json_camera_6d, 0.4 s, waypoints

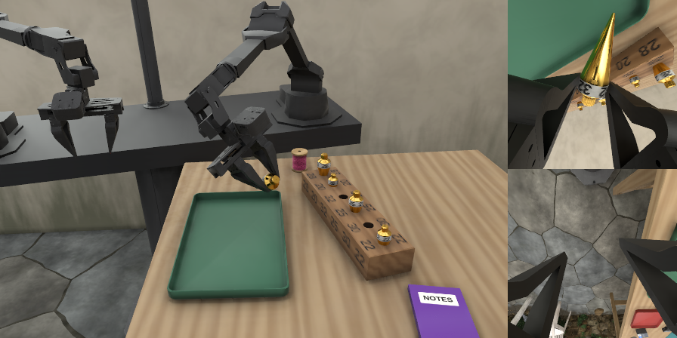R -333 -37 817, 3 90 43, 98 -10 15, 66. L 32 24 761, 64 74 20, 61 -65 45, 31. Camera 458, -5 -89 -45
{"right": {"position": [-0.333, -0.037, 0.817], "rotation": [-0.178, -0.415, 0.892, 0.984, -0.099, 0.150], "gripper": 0.066}, "left": {"position": [0.032, 0.024, 0.761], "rotation": [-0.463, 0.159, 0.872, 0.615, -0.650, 0.446], "gripper": 0.031}}

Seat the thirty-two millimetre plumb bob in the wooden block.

{"right": {"position": [-0.333, -0.037, 0.817], "rotation": [-0.178, -0.416, 0.892, 0.984, -0.099, 0.150], "gripper": 0.066}, "left": {"position": [0.113, -0.016, 0.743], "rotation": [-0.381, 0.605, 0.699, 0.250, -0.660, 0.708], "gripper": 0.021}}
